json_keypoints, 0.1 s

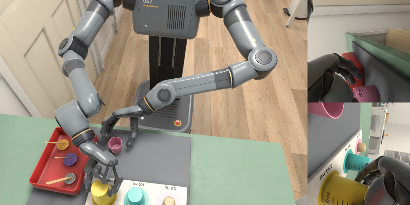R 795 -83 83, 82 4 -57, -4 100 0, 49, tips 16 13 123, 27 80 125, 6 78 125, -14 43 56. L 615 -84 49, 79 -19 -58, 22 97 -1, 59, tips 17 -8 124, 27 -84 125, 6 -84 125, -16 -87 121. Camera 976 98 752, -60 -10 -79, -17 99 0
{"right": {"points": [695.9, -87.2, 151.4, 796.1, -117.5, 83.1, 793.0, -48.1, 83.2], "thumb": [16.2, 12.7, 123.5], "index": [26.5, 79.7, 124.7], "middle": [5.6, 77.6, 125.1], "ring": [-13.6, 43.0, 56.3]}, "left": {"points": [520.3, -62.0, 118.5, 624.0, -45.8, 48.1, 606.4, -123.0, 49.0], "thumb": [17.0, -8.4, 123.6], "index": [26.9, -83.9, 124.8], "middle": [5.6, -84.4, 124.8], "ring": [-16.1, -86.6, 121.4]}}

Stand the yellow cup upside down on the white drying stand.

{"right": {"points": [692.6, -87.5, 156.6, 793.1, -125.4, 88.4, 789.3, -40.6, 88.4], "thumb": [17.2, 4.8, 123.5], "index": [27.5, 87.5, 124.7], "middle": [5.6, 87.3, 125.0], "ring": [-13.6, 41.0, 61.3]}, "left": {"points": [532.9, -64.9, 110.0, 635.9, -52.5, 39.8, 620.0, -122.2, 40.6], "thumb": [17.0, -12.3, 123.6], "index": [26.9, -78.9, 124.8], "middle": [5.6, -79.4, 124.8], "ring": [-16.1, -82.1, 121.4]}}
